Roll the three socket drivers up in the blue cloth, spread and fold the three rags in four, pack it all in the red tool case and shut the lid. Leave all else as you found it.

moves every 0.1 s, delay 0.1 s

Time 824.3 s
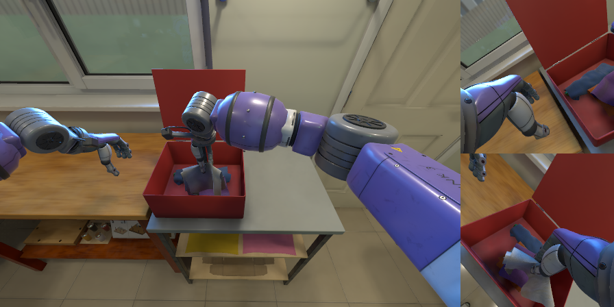C542 R475603350506596474476527593000t514537626i520553626m504552626r488546620e548549310 L412599350508600500499500400060t515490624i521415626m504416625r487415621e375543258 E500542

R501508498499499499500
R503515495498497499500e501504500
R503518493497496499500
R504517492497496499500
R503512491498497500500
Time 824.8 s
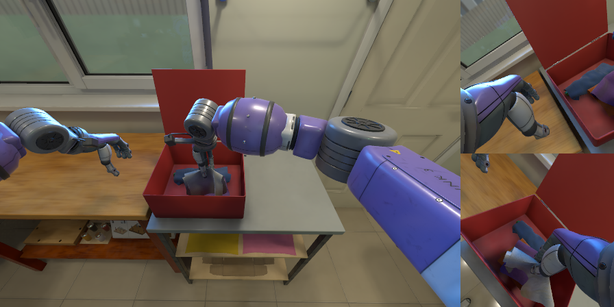C542 R476608348509596472474530592000t514537626i520553626m504552626r488546620e548551309 L412599350508600500499500400060t515490624i521415626m504416625r487415621e375543258 E500542

R503509490498497500500
R502506489498497499500
R501505488498497499500
R501505490
R501505493499499500500
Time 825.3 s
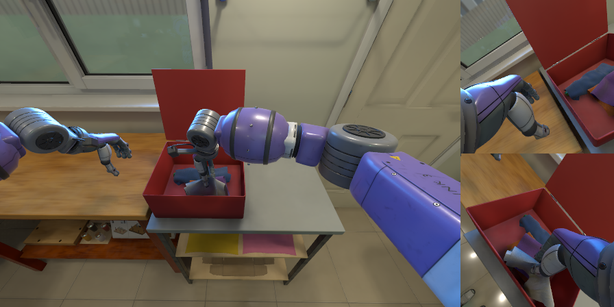C542 R477613342511594469469533589000t514537626i520553626m504552626r488545620e550553309 L412599350508600500499500400060t515490624i521415626m504416625r487415621e375543258 E500542

R501506497499499500500
R500507499
R500508500499500499500
R499507501499501499500
R499508501
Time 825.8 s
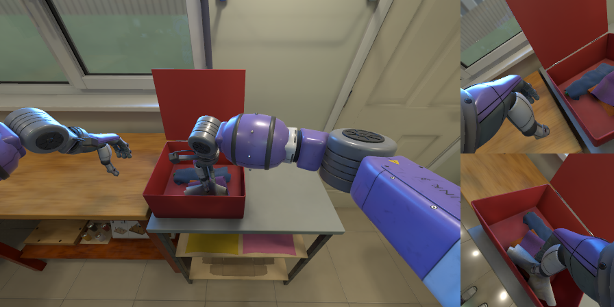C542 R477616340512594468468534588000t514537626i520553626m504552626r488545620e551555308 L412599350508600500499500400060t515490624i521415626m504416625r487415621e375543258 E500542

R499508501499501500500
R500508502499502500500
R499507504499502500500
R499507507500503500500
R499508509500503500500
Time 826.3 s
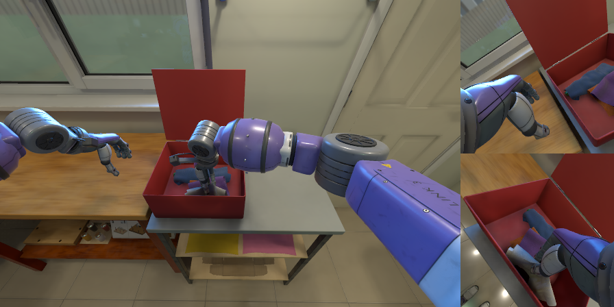C542 R477620341512593466470536588000t514537626i520553626m504552626r488545620e549557308 L412599350508600500499500400060t515490624i521415626m504416625r487415621e375543258 E500542

R499508510499504500500
R499508510499504500500
R499508511499504500500
R498509511500504500500
R498510511500503500500
